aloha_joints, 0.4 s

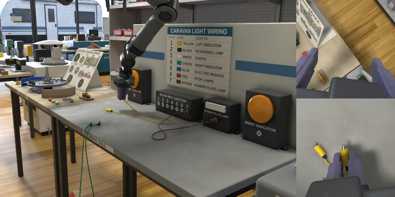R joints 50 30 -102 82 -31 -24 69, 414 -88 877, 17 27 -95, 85 -53 0, 13. L joints 65 -3 -24 52 5 -92 27, 777 151 1337, 46 22 -86, 28 -96 -10, 94. Torso joints 669. Base. Camera -988 -899 1229, 88 41 -22, 43 -90 1
[1.140, -0.049, -0.415, 0.903, 0.086, -1.605, 0.471, 1.00, 0.870, 0.522, -1.776, 1.431, -0.547, -0.413, 1.198, 0.14, 0.669, 0.000, 0.000, 0.000]

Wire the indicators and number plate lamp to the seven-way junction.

[1.139, -0.048, -0.415, 0.904, 0.087, -1.606, 0.472, 1.00, 0.831, 0.604, -1.718, 1.522, -0.525, -0.542, 1.415, 0.00, 0.669, 0.000, 0.000, 0.000]
